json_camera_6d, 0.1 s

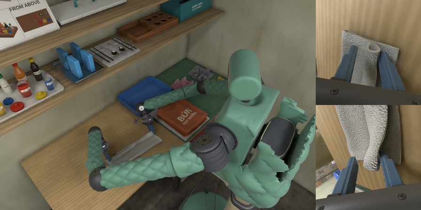R -41 208 1774, 41 90 15, -46 6 89, 35. L -341 375 1606, 41 90 16, -46 5 89, 35. Base. Camera 1440, 0 -71 -71
{"right": {"position": [-0.041, 0.208, 1.774], "rotation": [-0.788, 0.431, -0.439, -0.461, 0.060, 0.886], "gripper": 0.035}, "left": {"position": [-0.341, 0.375, 1.606], "rotation": [-0.787, 0.438, -0.433, -0.461, 0.048, 0.886], "gripper": 0.035}, "base": [0.000, 0.000, 0.000]}

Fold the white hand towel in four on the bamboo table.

{"right": {"position": [-0.044, 0.201, 1.774], "rotation": [-0.788, 0.433, -0.437, -0.460, 0.057, 0.886], "gripper": 0.043}, "left": {"position": [-0.344, 0.369, 1.606], "rotation": [-0.788, 0.439, -0.432, -0.458, 0.051, 0.888], "gripper": 0.043}, "base": [0.000, 0.000, 0.000]}
